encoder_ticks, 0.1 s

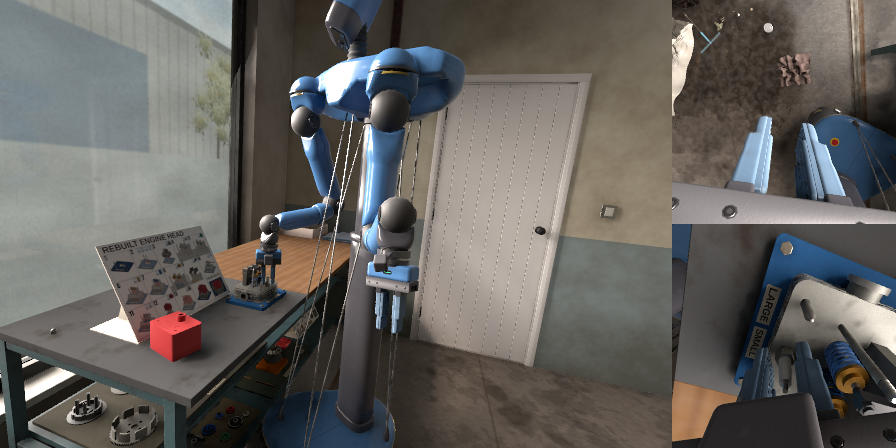R joints -3 -34 117 0 -83 -62, 216 -208 80, 0 0 -100, 90 -43 -1, 23. L joints 51 -8 125 -1 -107 144, 286 471 226, 10 14 -98, 26 -96 -11, 24. Torso joints 834. Base. Camera 762 862 527, -62 -77 -17, -78 62 8
2015,1658,3383,2050,1100,1347,23,2625,1961,3466,2042,833,3686,24,834,0,0,2048

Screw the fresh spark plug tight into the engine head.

2020,1657,3384,2053,1104,1035,23,2625,1961,3466,2042,833,3686,24,834,0,0,2048
